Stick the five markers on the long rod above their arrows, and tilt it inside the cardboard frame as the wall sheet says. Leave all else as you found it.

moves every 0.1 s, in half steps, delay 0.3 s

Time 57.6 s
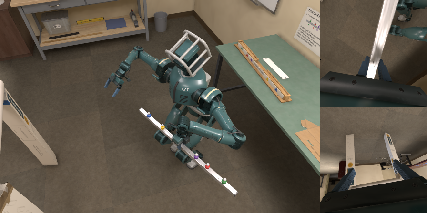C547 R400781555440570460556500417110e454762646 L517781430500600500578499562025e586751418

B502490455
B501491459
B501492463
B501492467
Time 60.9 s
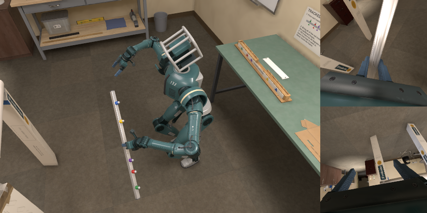C547 R403781606431570480528500404110e482762677 L430833466427558535565545561025e538781422

L520564504524478520500
L528562496524476518500
L533562491523474516500e555580560
L539556487521472516500e553568560
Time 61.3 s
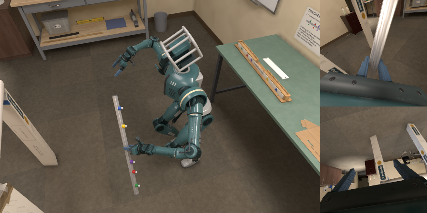C547 R403781606431570480528500404110e482762677 L431848470414537535549542576025e545800430

L545554482519472514500e551556556
L548548478519470512500e544542550
L550544476519468512500e540536547
L554542471517468513500e538530545
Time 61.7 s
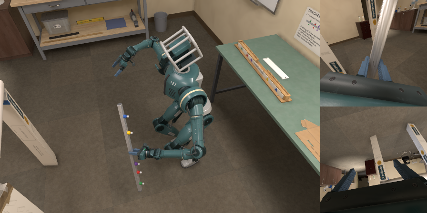C547 R403781606431569480528500404110e482762677 L439861468404519523528533590025e556815442

L555540467517468511500
L557536465517468509500
L559534465517468509500
L557532465517468509500
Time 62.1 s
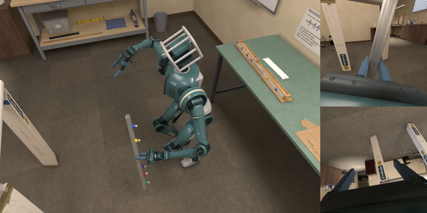C547 R403781606431570480528500404110e482762677 L450870463400507502503521598025e564821452

L555528465515468507500
L545522468512474505500
L536518477508480503500
L525510484506486503500
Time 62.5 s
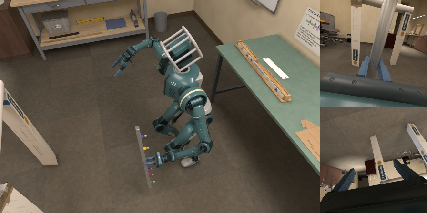C547 R403781606431569480528500404110e482762677 L463878455402501478478508597025e570825460

L515508491504492502500
L506502496
L502500500500498500500
hold
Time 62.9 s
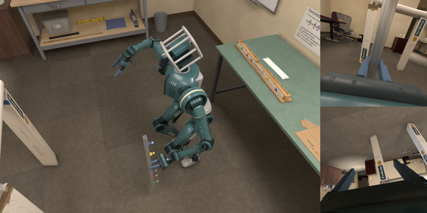C547 R403781606431569480528500404110e482762677 L470881450406500465465500594025e572826463

hold
B501500500
B505498500
B511495500
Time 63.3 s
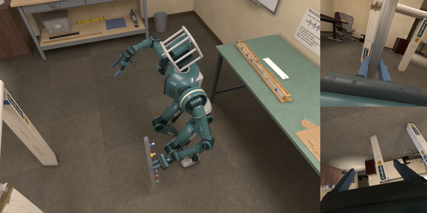C547 R403781606431569480528500404110e482762677 L471882450407500464464500593025e572826463

B517493499
B523491499
B528488499
B533486499
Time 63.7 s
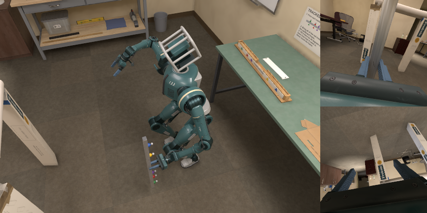C547 R398780607431569480528500404110e477762677 L466882450407500464464500593025e567826463

B538484499
B543482499
B548479498
B552478498
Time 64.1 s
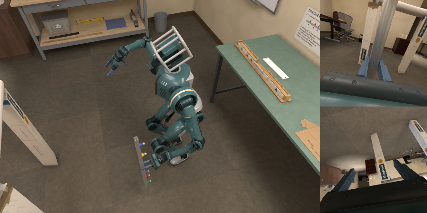C547 R383780608431569480527500404110e462762677 L450882451407500464464500593025e551826464

B555477498
B558476498
B561474498
B563473498
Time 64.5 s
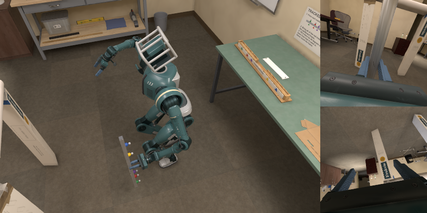C547 R359780609431569481527500404110e439762678 L425882452407500465465500593025e526826464

B565472498
B566472498
B567472498
B566473498
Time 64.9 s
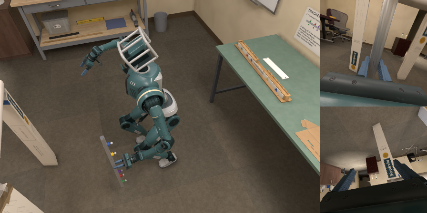C547 R329781611431570481526500404110e409762680 L394882454406500465465500594025e496826465

B566472498
B565472498
B564473498
B561474498
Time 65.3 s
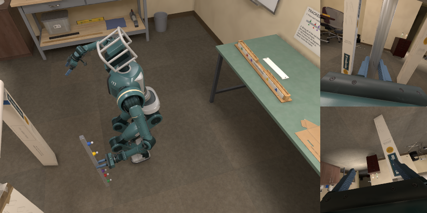C547 R298781613431570482526500403110e378762682 L362882455406500466466500594025e464826467

B559475498
B556477498
B552478498
B547480498
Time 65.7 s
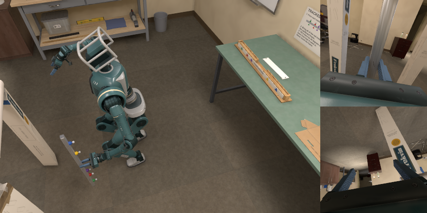C547 R268781616430570482525500403110e350762684 L332882458406500466466500594025e433826468

B544481499
B540483499
B534486499
B529488499
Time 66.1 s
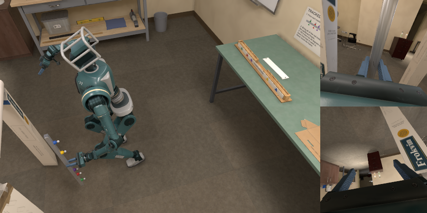C547 R246780618430570482525500403110e327762685 L308882459406500467467500594025e410826469

B523490499
B517493499
B512495500
hold
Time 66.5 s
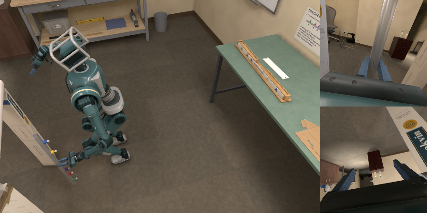C547 R231781619430570483524500403110e313762687 L293882460406500467467500594025e395826470

hold
hold
hold
hold
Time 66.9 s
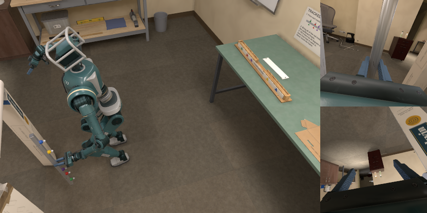C547 R228781620430570483524500403110e310762687 L290882461406500467467500594025e392826470

hold
L490498497
L477500494
L455500488
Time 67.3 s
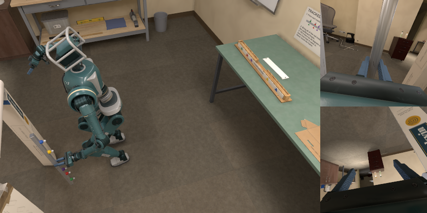C547 R228781620430569483524500403110e310762687 L290882461406500467467500594025e392826470

L436500481
L420500477
L412500475500502500500
L407500474
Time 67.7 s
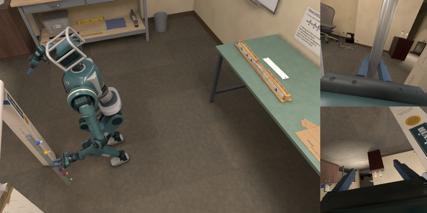C547 R228781620430569483524500403110e310762687 L281882458406500467467500594025e384828470

L409500473
L413500473502500502500
L420500475
L432500480
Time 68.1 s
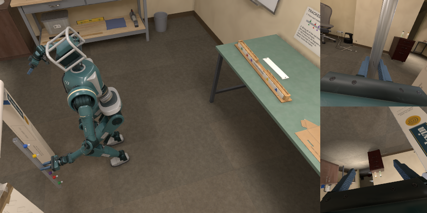C547 R228781620430570483524500403110e310762687 L261882452405500468468501595025e366830471

L447500484
L465498489
L479498494
L492498497
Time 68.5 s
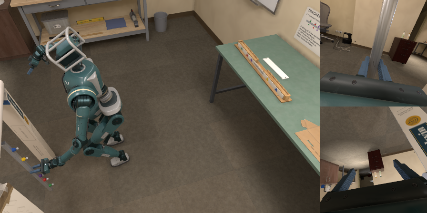C547 R228781620430570483524500403110e310762687 L246883447405499468468500595025e348828474

hold
hold
hold
L500498500
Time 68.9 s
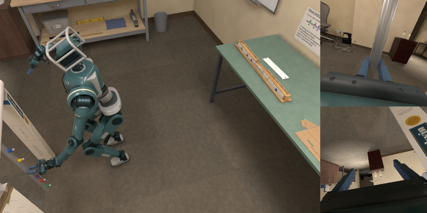C547 R228781620430570483524500403110e310762687 L243882446405500468468500595025e344827475

L500498500498500500500
L500498500496500498500
L500498500492500497500
L500498500488500495500
